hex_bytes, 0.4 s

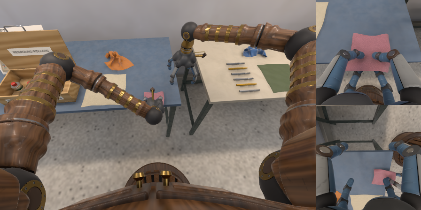R 148 655 623, 0 100 0, -66 0 -75, 160, tips 0 -90 179, 90 0 179, 0 90 179, -90 0 179. L -31 774 469, -4 74 67, 67 -47 57, 40, tips 0 29 179, 30 0 179, 0 -31 179, -29 0 179. Base. Camera 794, 0 86 51, 100 0 0

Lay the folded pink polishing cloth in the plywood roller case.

8008008008008008002F48008008008008008008008008008008008007F97F97D1800800800FFF80070E7776A5800738800959738966800732800800800
